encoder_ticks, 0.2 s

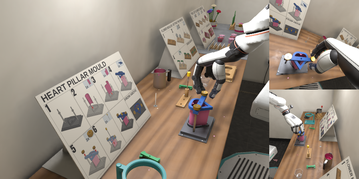R joints -70 -3 130 -64 68 92, 322 340 136, 1 0 -100, 97 -24 1, 31, tips 22 42 176, 34 93 178, 9 94 179, -14 57 94, -31 56 85. Torso joints 426. Base. Camera 25 1139 560, 56 -69 -46, -77 -63 0
1248,2013,3527,1319,2824,3094,31,22,42,176,34,93,178,9,94,179,-14,57,94,-31,56,85,426,0,0,2048

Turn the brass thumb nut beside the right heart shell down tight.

1250,1990,3551,1321,2825,3091,28,21,41,176,33,91,178,9,90,177,-14,57,93,-30,56,84,426,0,0,2048
